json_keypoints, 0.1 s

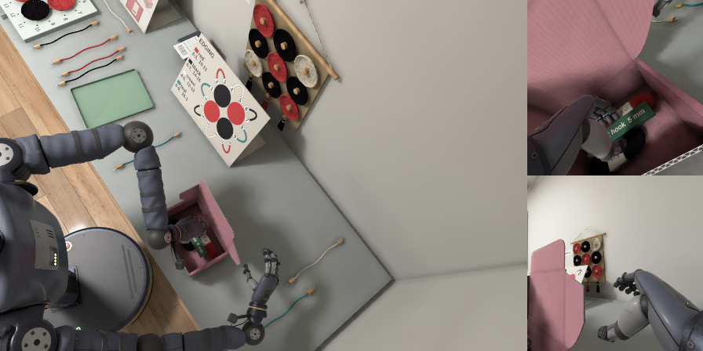R 669 -168 954, 4 90 -42, 72 27 64, 80, tips 16 0 124, 21 94 125, 4 95 126, -13 95 122, -27 92 108. L 494 -18 833, 1 -1 -100, -97 -25 -1, 37, tips 14 -20 124, 21 -72 125, 4 -73 125, -12 -74 122, -28 -73 109. Camera 451 -253 2169, 25 28 -93, 94 -29 17
{"right": {"points": [663.8, -277.0, 1004.6, 632.8, -181.8, 921.8, 704.3, -155.1, 985.6], "thumb": [15.6, -0.3, 124.2], "index": [21.0, 93.9, 125.3], "middle": [4.2, 94.6, 125.7], "ring": [-12.8, 94.8, 121.5], "little": [-27.2, 92.1, 108.1]}, "left": {"points": [492.4, -17.6, 953.3, 466.0, -25.3, 833.1, 521.3, -11.1, 833.6], "thumb": [14.5, -20.3, 123.9], "index": [21.1, -72.0, 125.2], "middle": [4.1, -72.8, 125.0], "ring": [-12.3, -73.8, 121.8], "little": [-27.6, -73.2, 109.4]}}

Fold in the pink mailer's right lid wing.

{"right": {"points": [662.3, -259.1, 1002.4, 632.1, -163.7, 919.5, 704.1, -137.5, 983.5], "thumb": [16.1, -0.3, 124.4], "index": [21.0, 94.1, 125.3], "middle": [4.3, 94.4, 125.7], "ring": [-12.7, 95.0, 121.5], "little": [-28.2, 95.7, 106.3]}, "left": {"points": [491.9, -16.9, 941.5, 459.0, -25.5, 821.5, 525.0, -8.6, 821.5], "thumb": [15.5, -14.3, 123.9], "index": [21.1, -78.1, 125.3], "middle": [4.1, -77.0, 125.2], "ring": [-12.3, -75.6, 121.7], "little": [-27.6, -78.1, 109.3]}}
